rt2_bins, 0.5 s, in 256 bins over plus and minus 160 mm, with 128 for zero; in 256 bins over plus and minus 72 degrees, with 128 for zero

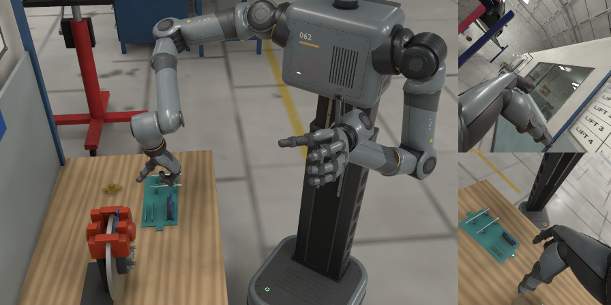R 477 -336 231, 26 -35 -90, -69 58 -43, 59, tips 17 -5 124, 28 97 125, 6 44 75, -13 41 66. L 559 137 586, 81 -58 4, -55 -79 -27, 96, tips 17 13 122, 29 -106 123, 6 -107 125, -18 -107 121. Camera 1218 428 1121, -66 -45 -60, -56 83 0

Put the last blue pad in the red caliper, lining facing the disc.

0 94 121 91 121 148 173 97 128 128 128 128 128 128 128 128 128 128 128 128 128 128 128 128 128 128 0 128 128 128 128 128 128 128 128 128 128 128 128
